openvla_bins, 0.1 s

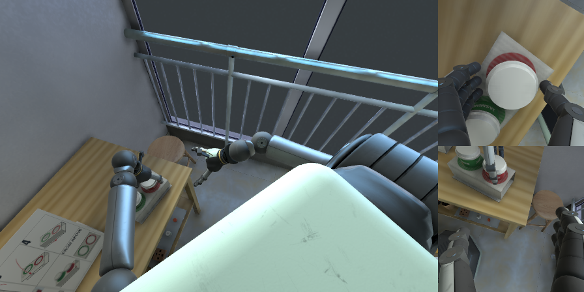R -91 87 760, -70 30 65, -1 -91 41, 126, tips 0 -75 145, 23 74 147, 0 74 147, -23 74 147. L -320 161 811, 0 47 88, 100 0 0, 90, tips 0 55 145, 23 -53 147, 0 -53 147, -23 -53 147. Base. Camera 841, 0 -57 -82

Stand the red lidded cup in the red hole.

128 128 128 128 128 128 254 128 128 128 128 128 128 128 128 128 128 128 128 128 123 120 128 128 128 198 128 127 128 128 129 128 128 129 128 128 129 128 128 128 128
